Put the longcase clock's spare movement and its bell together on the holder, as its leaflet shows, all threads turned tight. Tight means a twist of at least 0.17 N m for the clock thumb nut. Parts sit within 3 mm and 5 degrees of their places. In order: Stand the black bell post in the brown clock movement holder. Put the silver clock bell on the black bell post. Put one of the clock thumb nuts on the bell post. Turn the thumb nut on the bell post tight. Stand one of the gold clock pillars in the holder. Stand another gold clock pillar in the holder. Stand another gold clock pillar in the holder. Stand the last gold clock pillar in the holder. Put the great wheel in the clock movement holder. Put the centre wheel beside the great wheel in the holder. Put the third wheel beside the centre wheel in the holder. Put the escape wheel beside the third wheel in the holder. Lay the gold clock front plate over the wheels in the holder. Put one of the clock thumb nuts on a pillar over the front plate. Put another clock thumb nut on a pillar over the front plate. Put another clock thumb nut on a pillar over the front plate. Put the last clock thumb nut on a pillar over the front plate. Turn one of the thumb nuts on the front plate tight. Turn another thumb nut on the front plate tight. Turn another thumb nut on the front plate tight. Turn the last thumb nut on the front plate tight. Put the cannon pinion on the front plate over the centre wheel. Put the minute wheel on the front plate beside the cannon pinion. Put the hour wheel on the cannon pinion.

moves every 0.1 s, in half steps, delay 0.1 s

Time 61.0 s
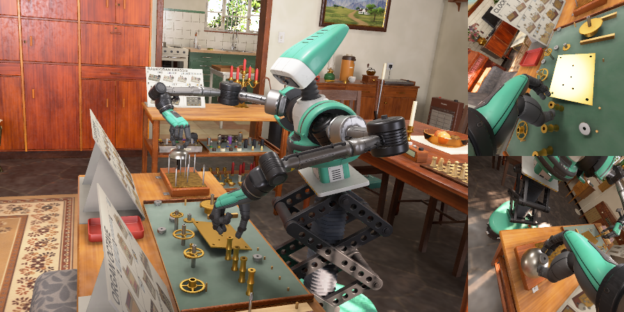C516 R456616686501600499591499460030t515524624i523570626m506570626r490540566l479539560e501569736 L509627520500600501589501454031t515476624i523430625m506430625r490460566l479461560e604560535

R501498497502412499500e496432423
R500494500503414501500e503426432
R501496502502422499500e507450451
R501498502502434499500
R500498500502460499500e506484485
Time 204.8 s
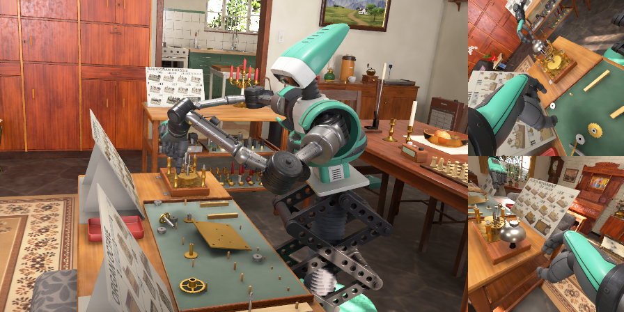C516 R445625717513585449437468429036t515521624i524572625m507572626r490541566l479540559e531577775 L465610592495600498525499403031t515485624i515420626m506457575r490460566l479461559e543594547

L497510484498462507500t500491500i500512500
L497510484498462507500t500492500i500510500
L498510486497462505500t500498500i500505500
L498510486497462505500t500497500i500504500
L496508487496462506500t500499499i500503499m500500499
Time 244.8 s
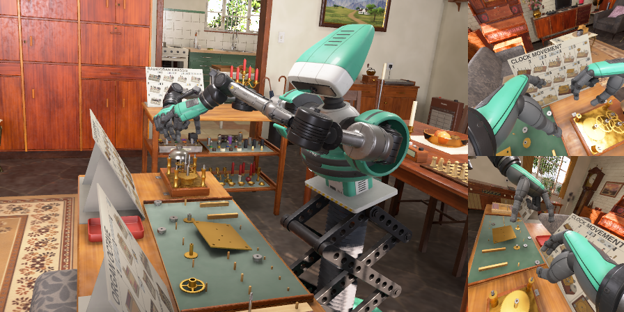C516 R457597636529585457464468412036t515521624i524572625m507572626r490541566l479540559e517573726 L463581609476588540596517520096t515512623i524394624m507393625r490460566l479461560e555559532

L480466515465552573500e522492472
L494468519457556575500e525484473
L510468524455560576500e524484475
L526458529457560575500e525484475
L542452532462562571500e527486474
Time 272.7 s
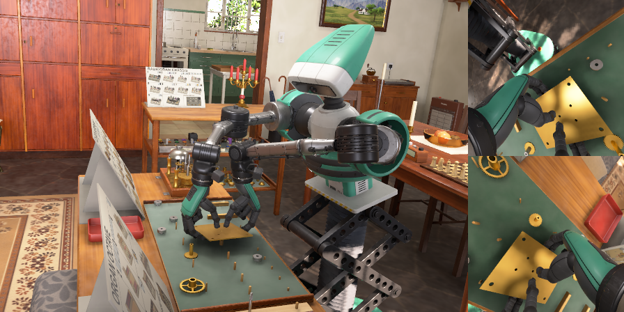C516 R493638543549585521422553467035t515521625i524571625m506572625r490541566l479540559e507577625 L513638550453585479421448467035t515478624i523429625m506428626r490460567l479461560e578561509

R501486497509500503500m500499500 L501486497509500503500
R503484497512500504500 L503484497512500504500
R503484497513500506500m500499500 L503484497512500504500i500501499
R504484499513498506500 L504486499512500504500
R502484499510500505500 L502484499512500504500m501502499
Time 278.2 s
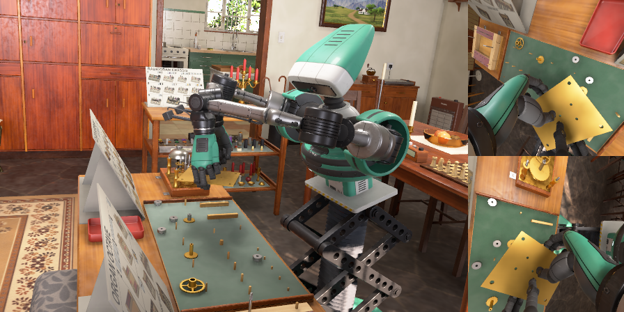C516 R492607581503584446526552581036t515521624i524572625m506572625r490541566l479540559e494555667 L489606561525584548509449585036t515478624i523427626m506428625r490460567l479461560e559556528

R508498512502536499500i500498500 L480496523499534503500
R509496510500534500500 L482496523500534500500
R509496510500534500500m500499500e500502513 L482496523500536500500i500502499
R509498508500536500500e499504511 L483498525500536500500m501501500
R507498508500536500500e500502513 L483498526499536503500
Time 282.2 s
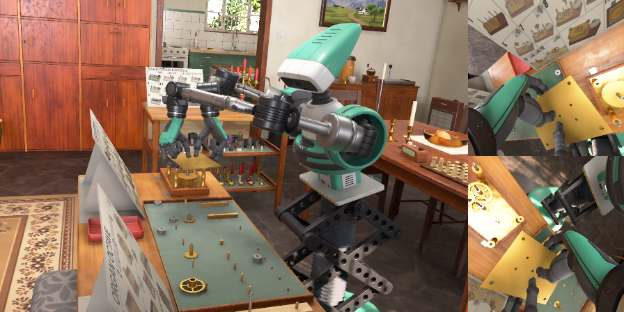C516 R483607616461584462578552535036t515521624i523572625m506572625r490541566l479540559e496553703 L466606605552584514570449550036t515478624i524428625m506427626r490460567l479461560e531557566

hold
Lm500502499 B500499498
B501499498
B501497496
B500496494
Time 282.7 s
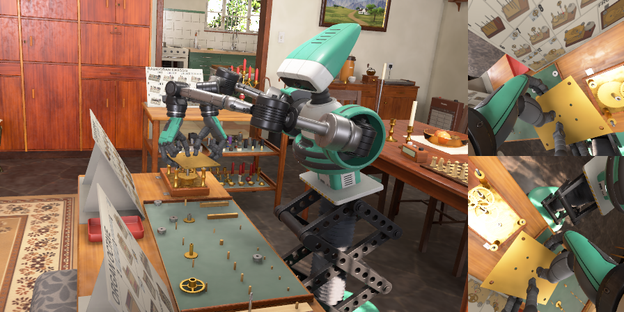C516 R483607617461584462578552534036t515521624i523572625m506572625r490541566l479540559e496553704 L466606606552584514570449550035t515478624i524428625m506428625r490460567l479461560e530557567

B500494492
Rm499500500 B500493490
B500492489
Ri500498500 Li500501500 B500491488
Rm500499500 B501490486
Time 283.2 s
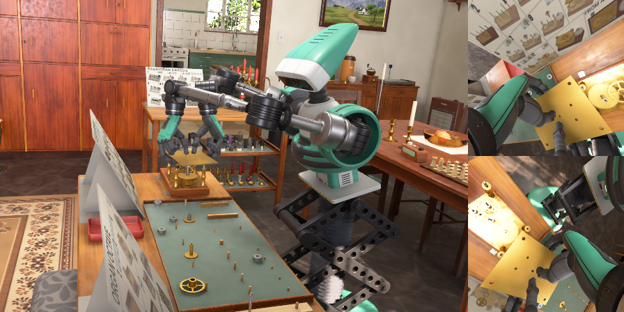C516 R481607624460584464579552532036t515521624i523572625m506573625r490541566l479540559e497553710 L464606614552584512572449547035t515478624i524428625m506428625r490460567l479461560e527557572

B501489485
B500489485
B500489485
B500490485
Rm501499500 L502496499 B501490486
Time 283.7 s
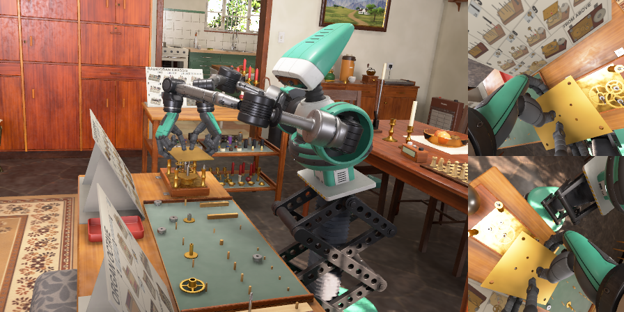C516 R478607636458584466581552528037t515521624i524573626m506573626r490541566l479540559e499553721 L460606626553584509574449544036t515478624i524428625m506428625r490460567l479461560e522557581

B501490487
Lm499502500 B501491487
Rm500499499 B500492488
Ri500497499 B500493490
Lm500502499 B500494492
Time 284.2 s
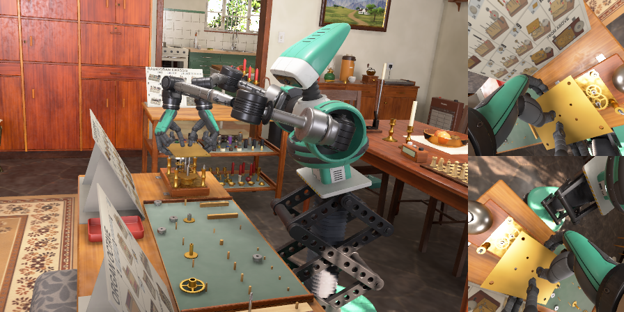C516 R476607646457584468582552524036t515521624i524573626m507573626r490541566l479540559e501553730 L458606638553584507576449540036t515478624i524428625m506427626r490460567l479461560e517557590

Li500502500 B500495494
B500497496
hold
B500498497
Ri500499500m499499500 B500496495
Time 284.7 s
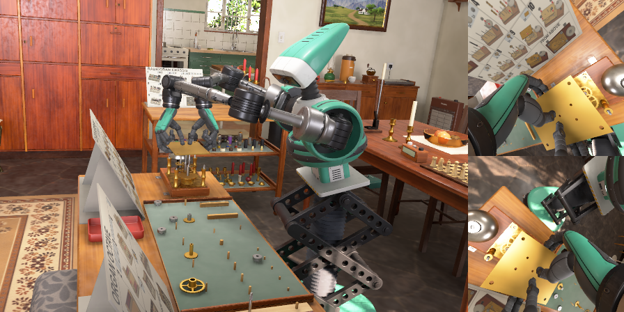C516 R476607651456584469583552522036t515521624i524572625m507572625r490541566l479540559e502553735 L457606642554584506577449538035t515478624i524428626m506428625r490460567l479461560e515557594

B501494491
R501498504499500498500 B501492489
B500493490
Lm501502500 B500496495
Ri499498500m500499500
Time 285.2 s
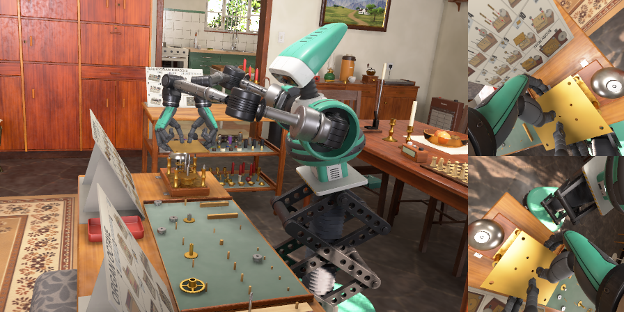C516 R474607658456584470584551519036t515521624i524572625m506572625r490541566l479540559e503553741 L456606650554584504578449536035t515478624i524428626m506428625r490460567l479461560e512557599

Li500501499
Lm500501499
hold
Rm501499499
hold
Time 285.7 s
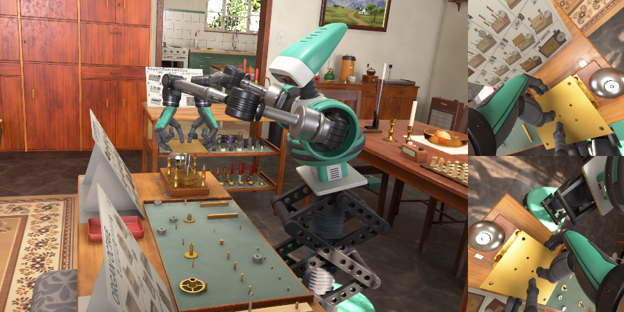C516 R475607658456584470584551520036t515521624i523572625m506572626r490541566l479540559e503553741 L456606650554584504578449536035t515478624i524428625m507428625r490460567l479461560e512557599

Ri500498500 Lm499502499
Rm500499500 Li499501500
hold
Li500501501m500501500
R502500499 L502500499
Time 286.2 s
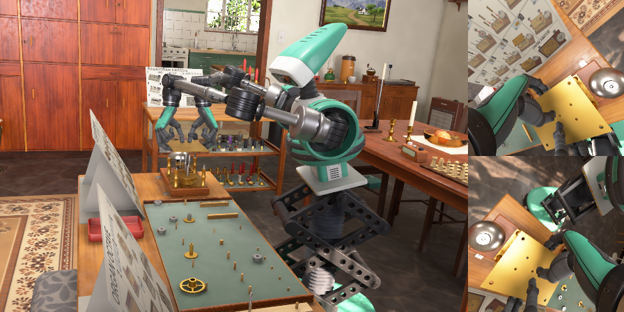C516 R475607658456584470584551520036t515521624i524572626m507572625r490541566l479540559e503553741 L456606650554584504578449536035t515478624i523428625m506428625r490460567l479461560e512557599

R502508499 L502508499
R504516499 L504516499
R504520499500502500500m499499500 L504518499500502500500
R504518499i500498499 L504518499
R504514499 L502516499i499502499m500502500
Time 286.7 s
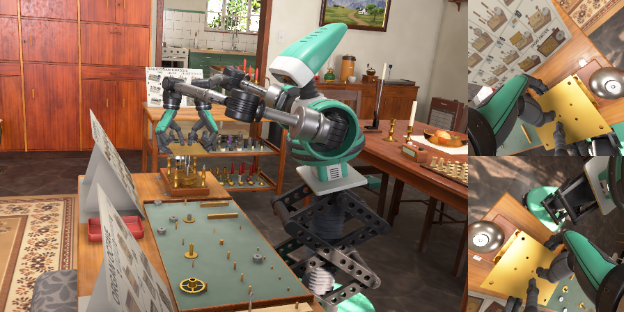C516 R475611657455584470584551519036t515521624i524572626m506572625r490541566l479540559e503555741 L456610650554584504578448535036t515478624i524427626m506427625r490460567l479461560e512559598

R504510499 L503512501
R502506499
Ri500499500 L502500499
hold
Li500501500m500502499
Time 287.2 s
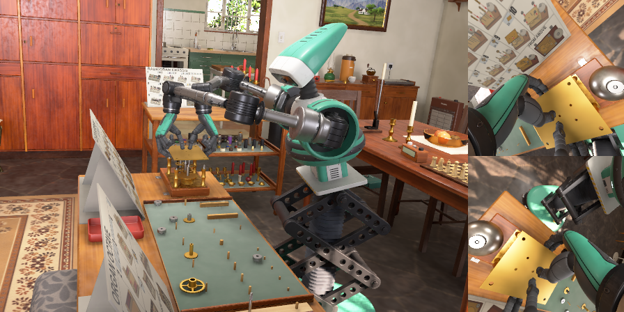C516 R475613657455584470584551519036t515521624i524572625m506572626r490541566l479540559e503556741 L456612650554584504578448535036t515478624i523428625m506427626r490460567l479461560e512560598

hold
Rm501499499 Lm500502499
Li501501499
hold
R502498499498500501500 L500498500498500501500
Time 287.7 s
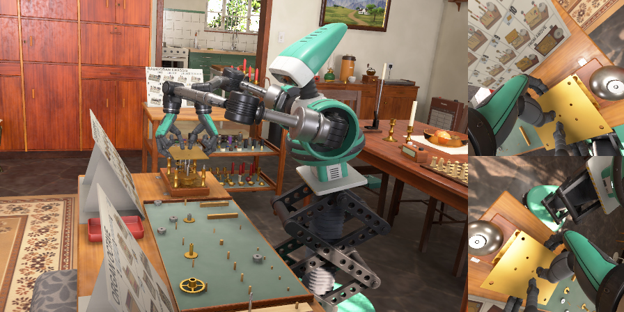C516 R475613657455584470584551519036t515521624i524572625m507572625r490541566l479540559e503556741 L456612650554584504578448535035t515478624i524428625m506428625r490460567l479461560e512560598

R502502499498502501500 L501500502496502501500i500501500
R501504502497502499500 L501502502
R501504502m499499500 L501504502
R500504500498500501500 L500504500i499501501
R502504499 L502504499
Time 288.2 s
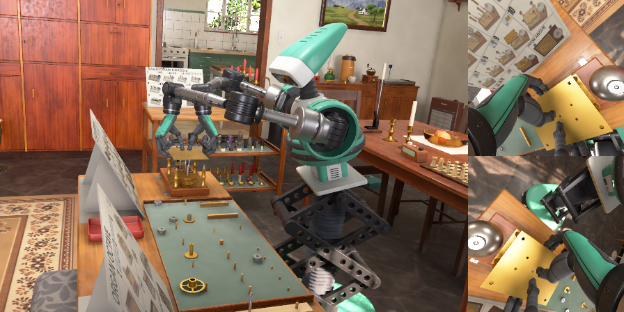C516 R475614657455584469584551517036t515521624i524572625m506572625r490541566l479540559e503556741 L456613650554584502579449535035t515478624i524428625m506428625r490460567l479461560e512560599

R502504499 L502504499
R503506501 L502506499
R503506501 L501506502
R501504502 L503504501i500502499
R500500500i499498501
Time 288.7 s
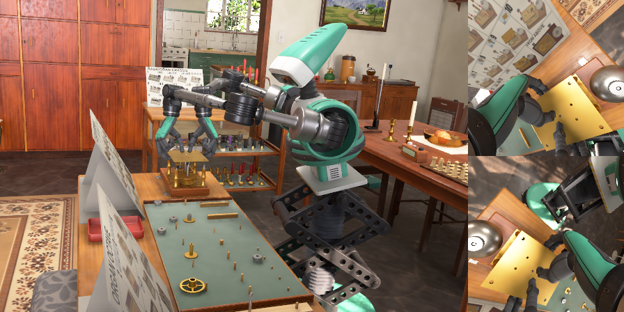C516 R475616657455584469584552517036t515521624i524572625m506572625r490541566l479540559e503557742 L456615650554584502579449535036t515478624i524427626m506428625r490460567l479461560e512561598

hold
Rm500499500
Ri500497499
hold
Lm499502500
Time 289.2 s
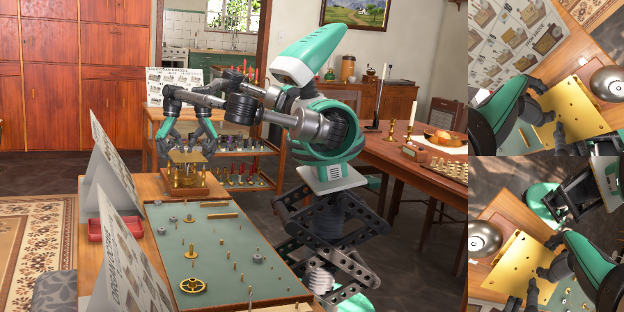C516 R475616657455584469584552517036t515521624i524572626m506573626r490541566l479540559e503557742 L456615650554584502579449535036t515478624i524428625m506428625r490460567l479461560e512561598

Li500502500
R502496499 L500496500
R502488499 L500490500m500502499
R502482499m501499499 L502482499
R503478501 L502478499
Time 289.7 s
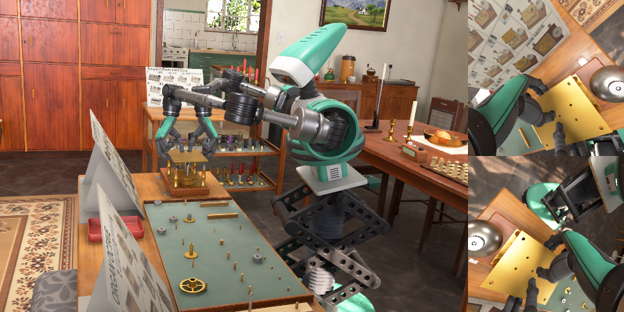C516 R475615657455584469584552517036t515521624i524572626m506572625r490541566l479540559e503557742 L456614650554584502579449535035t515478624i524428625m506428625r490460567l479461560e512560598

R503482501i500497499 L502480499
R500488500
R500494500i500498499
Rm499499500 L500496500i499502500
R502496499 Lm501501500
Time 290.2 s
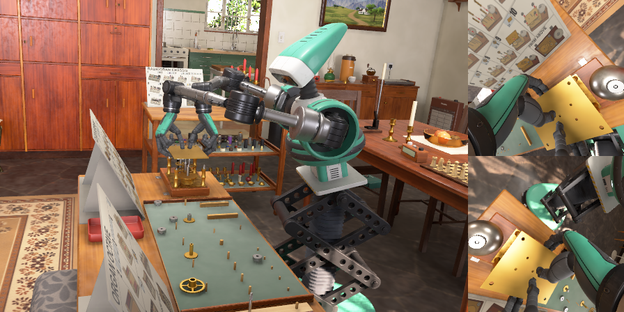C516 R475612657455584469584552517036t515521624i524572625m507572625r490541566l479540559e503556742 L456612650554584502579449535035t515478624i524428625m506428625r490460567l479461560e512559599

hold
hold
Ri499499500 Li500501499m500502499
Rm500499500
R503500501502500499500 L502500499
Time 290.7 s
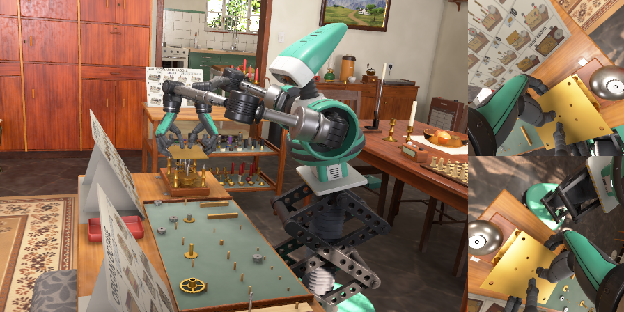C516 R475612657455584469584552517036t515521624i524572625m506572625r490541566l479540559e503556742 L456612650554584502579449535035t515478624i523428625m507428625r490460567l479461560e512559599

R503506501504500499500 L502506499502500499500
R502508499i500499501 L502508499
R502506499 L502506499
R502504499 L503504501
R503504501 L503504501i501501501m499501500
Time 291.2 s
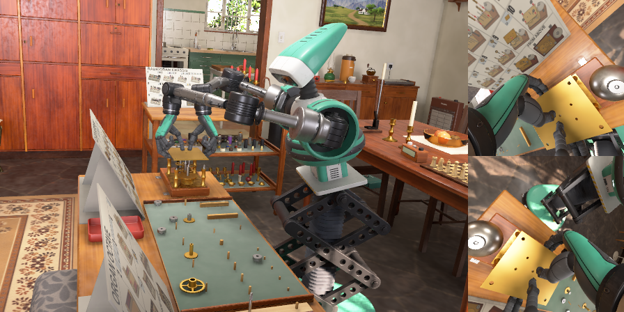C516 R475614657455584470584551518037t515521624i523573626m506573625r490541566l479540559e502556741 L456613650554584503578448535035t515478624i523428625m507428625r490460567l479461560e512560598

R502506499i500498499 L501506502
R502508499i500497499 L500508500
R502506499 L500506500
L502502499i499502499
L502498499501500502500m500502499
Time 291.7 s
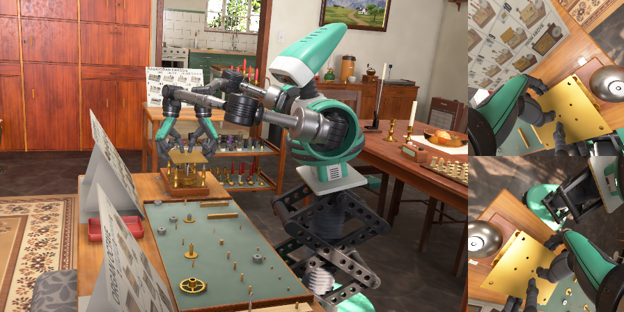C516 R475616657455584470584551518036t515521624i524572625m506572625r490541566l479540559e502557741 L456616650554584503578448535036t515478624i524428626m506427626r490460567l479461560e512561598

hold
hold
R501502502 L501500502
R501504502m500499499 L501504502
R501506502 L503506501
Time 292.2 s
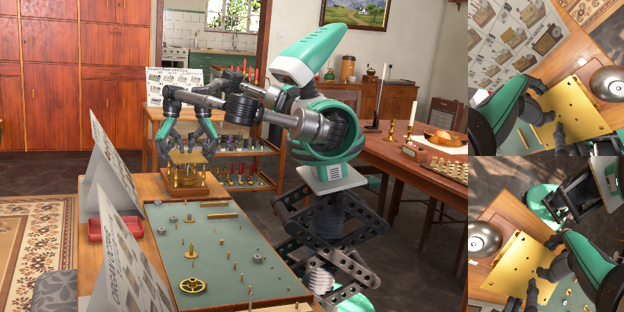C516 R475617657455584470584551518036t515521624i524572625m506572625r490541566l479540559e502558741 L456616650554584503579449535035t515478624i524428625m506428625r490460567l479461560e512562598

R500506500501498502500 L502504499
R502506499 L502504499i500501500
R502506499500500500500m500499500 L500506500
R503504501 L501506502i500501500
R501504502 L501506502m501501500
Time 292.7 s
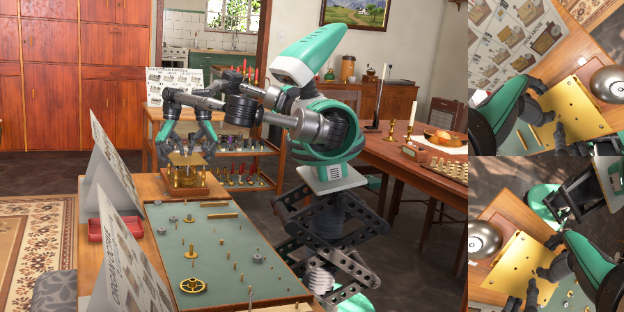C516 R475619657455584470584552518036t515521624i524572625m506572625r490541566l479540559e502558741 L456618650554584503578449535036t515478624i524428625m506428625r490460567l479461560e511562597

R500506500 L502506499
R502506499 L502506499
R502506499 L500506500
R503506501 L501506502
R501506502i500499499 L503506501m499502499
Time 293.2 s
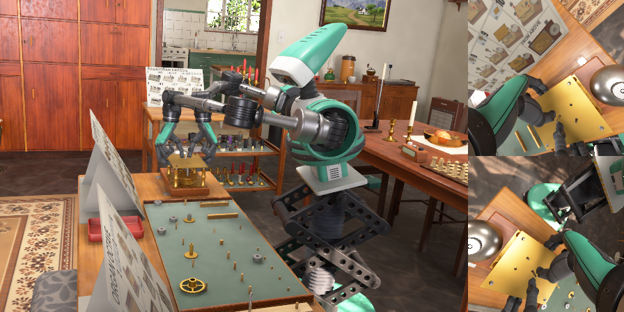C516 R475621657455584470584552518036t515521624i524572625m506572625r490541566l479540559e502559741 L456620650554584503578449535036t515478624i524428625m507427625r490460567l479461560e511563597

R500506500 L502506499
R500506500 L500504500
R502506499 L500504500
Rm500499500
L502500499
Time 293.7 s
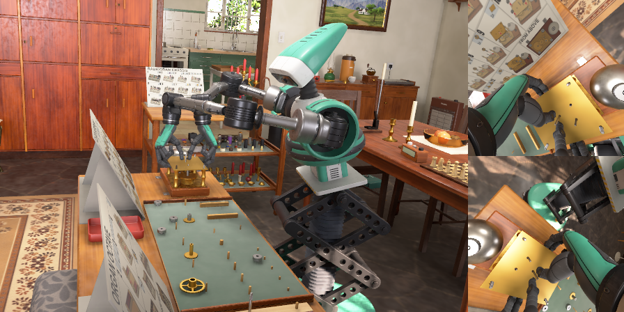C516 R475623657455584470584552518036t515521624i524572625m506572625r490541566l479540559e502560741 L456622650554584503579449535035t515478624i524428625m506428625r490460567l479461560e511564597

R503498501i500499500
Ri500499501 Lm500501500
hold
hold
Li500499500
hold
hold
R501498502
Rm500501500
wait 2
R512498504i500500499 L491498497
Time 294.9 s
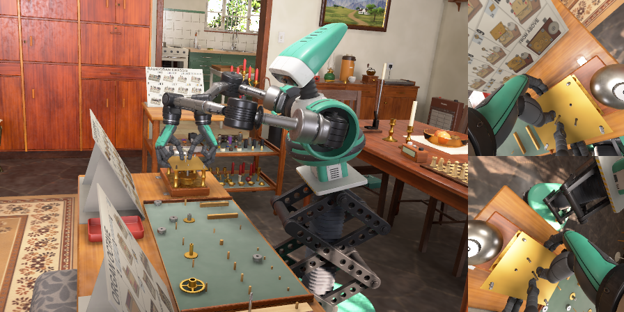C516 R475623658455584470584551518036t515521624i524572626m506573625r490541566l479540559e502560741 L456622650554584503579449535036t515478624i524427625m506428625r490460567l479461560e511564597

R523496507 L481498494
R526490508e508488512 L477490493m501500500
R521480508 L481476494
R516452503i500501501 L488448496m500499500
R511424501 L493424498
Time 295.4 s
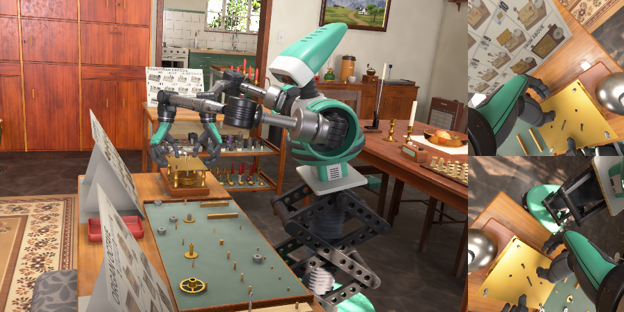C516 R480620659455584470584552518036t515521624i524572625m506573625r490541566l479540559e503558744 L452619648554584503578449535035t515478624i524427625m507428625r490460567l479461560e511564600

R507410502 L496410499
R505412503 L497412499
R504424501 L497426499
R504442499 L497446499
R502468499 L499470498
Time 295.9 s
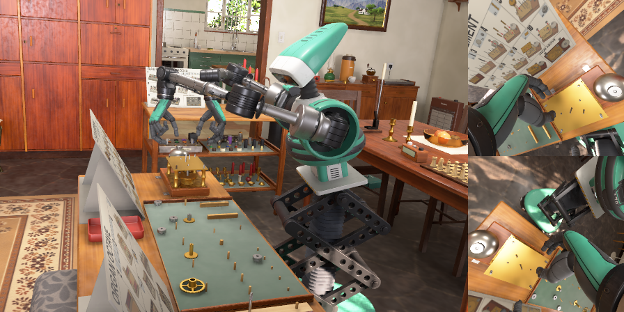C516 R482598660455584470584551518037t515521624i524573626m506573625r490541566l479540559e506550744 L450597648553585503579449535036t515478624i524427625m506428625r490460567l479461560e513555605

hold
hold
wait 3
R503500497499500498500
R506502494494500494500e502502506
R513504487486502488500e502510512
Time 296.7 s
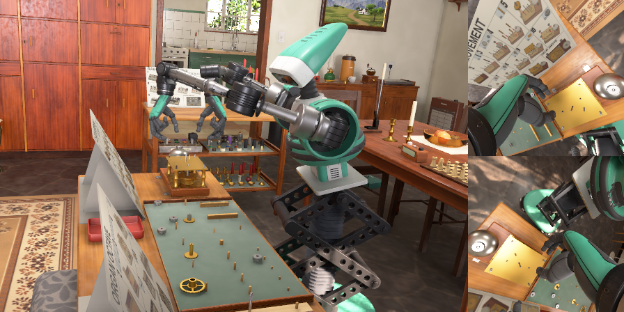C516 R482597659456584470584551518037t515521624i524573626m506573625r490541566l479540559e506550744 L450596648553584503579449535036t515478624i524427625m506428625r490460567l479461560e513554606

R517504480477502482500e501518515
R523502474468504475500
R525498468462508468500
R522490465454512462500
R517478463446516459500
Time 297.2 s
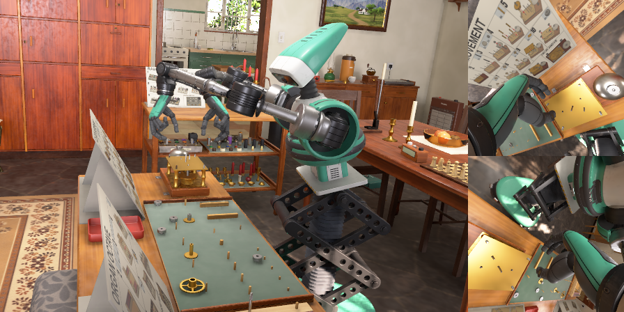C516 R488596651474581447595531500037t515521624i524573626m506573625r490541566l479540559e506558749 L450596648553584503579449535036t515478624i524427625m506428625r490460567l479461560e513554606

R507466464441522454500
R491456471438530451500e518558542
R467446483434540448500e526558546
R443442500434550446500e533562548
R415444524435560443500e542564551
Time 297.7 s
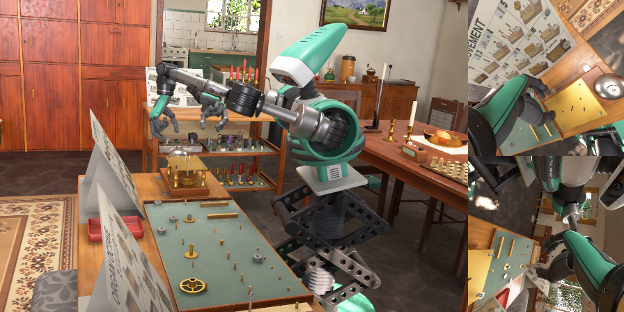C516 R486585644483555418594485470037t515521624i524573626m506573625r490541566l479540559e509570757 L450596648553584503579449535036t515478624i524427625m506428625r490460567l479461560e513554606

R387456552438568440500e551560553
R362478581444578438500
R350508613453584435500
R346540641464588434500
R357552648473586437500e559518539
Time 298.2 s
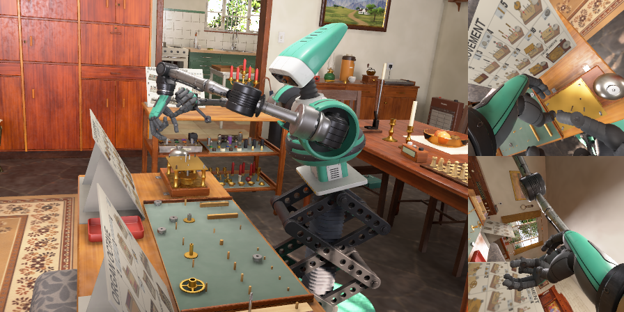C516 R452579663449534421537425445037t515521624i524573626m506573625r490541566l479540559e522584771 L450596648553584503579449535036t515478624i524427625m506428625r490460567l479461560e513554606

R372542624483576447500e535502522
R391524591492566456500e506492504
R409520570499556458500e492490496
R431534559504544454500e487490494
R450544552508534449500e487490494
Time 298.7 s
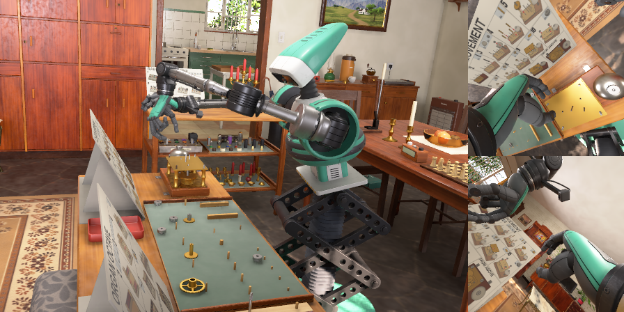C516 R420591692431558457463421452037t515521624i524573626m506573625r490541566l479540559e528584775 L450596648553584503579449535036t515478624i524427625m506428625r490460567l479461560e513554606

R474550549512526448500e490492495
R495552550514518447500e495496497
R516550554510510448500e506496504
R533544556505500450500e516500510
R548536556500494456500e523506513
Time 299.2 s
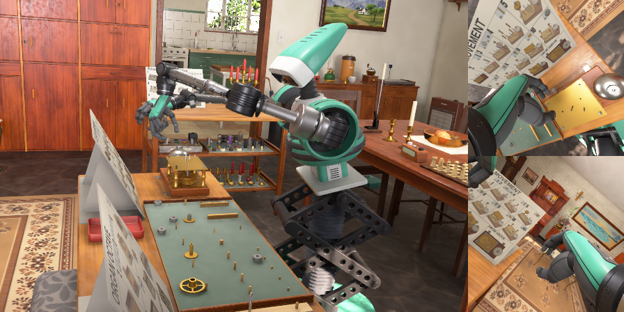C516 R420604705458586471428449453037t515521624i524573626m506573625r490541566l479540559e528582775 L450596648553584503579449535036t515478624i524427625m506428625r490460567l479461560e513554606

R557526553497488459500e528508516
R564514542493482465500e526504515
R563498532490478470500e523500513
R563488524488474477500e523502511
R559482519487474481500
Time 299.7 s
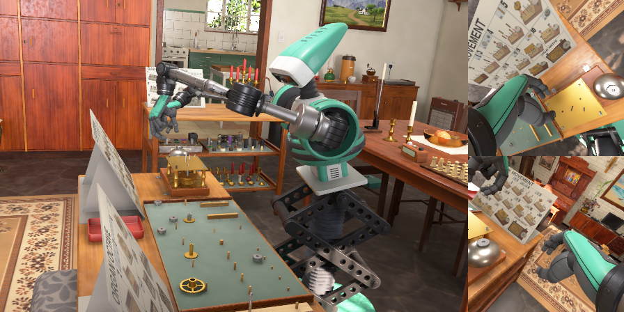C516 R437608716491593463422471444037t515521624i524573626m506573625r490541566l479540559e534583779 L450596648553584503579449535036t515478624i524427625m506428625r490460567l479461560e513554606

R554476516487476487500
R549474513487478492500
R544474511487478494500
R537476509488482496500
R527480506491486497500e507506502
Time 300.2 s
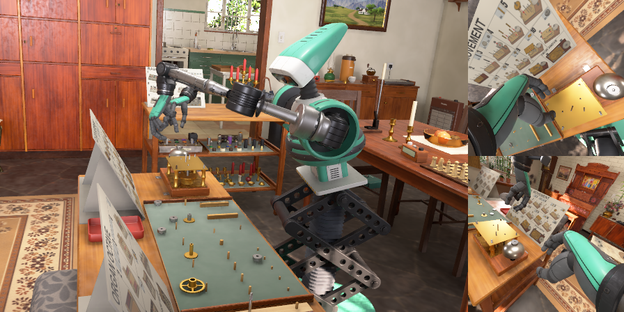C516 R451602719508588453433470432037t515521624i524573626m506573625r490541566l479540559e539582781 L450596648553584503579449535036t515478624i524427625m506428625r490460567l479461560e513554606

R518484505493490498500
R511490503496492499500
hold
hold
hold
